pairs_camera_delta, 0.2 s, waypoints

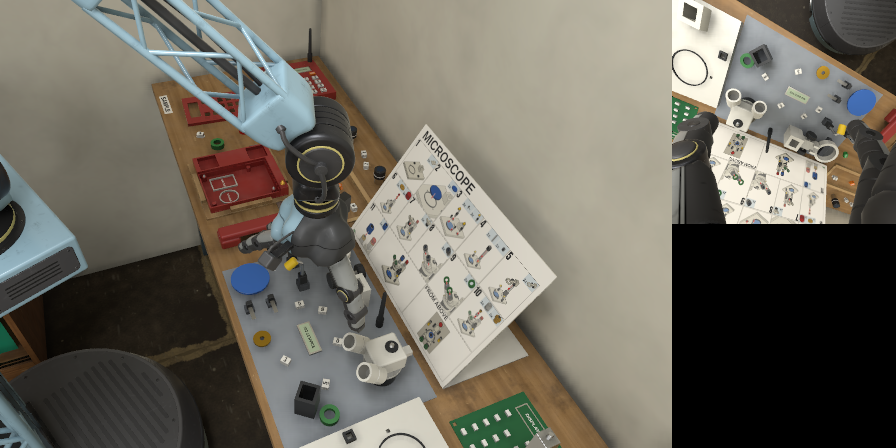R -35 93 859, -5 69 72, -73 -52 44, 152, tips 0 -89 176, 30 124 157, 0 86 179, -30 124 157. Base. Camera 933, 5 -69 -72

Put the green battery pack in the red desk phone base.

position x=-5 y=-27 z=+39 rotation rx=+0.2 ry=-2.9 rz=-3.1 grip=-17 thumb thumb_x=+0 thumb_y=+10 thumb_z=-1 index index_x=+0 index_y=+1 index_z=-1 middle middle_x=+0 middle_y=-10 middle_z=-1 ring ring_x=+0 ring_y=+1 ring_z=-1 | base forward=+0 left=+0 turn_left=+0.0
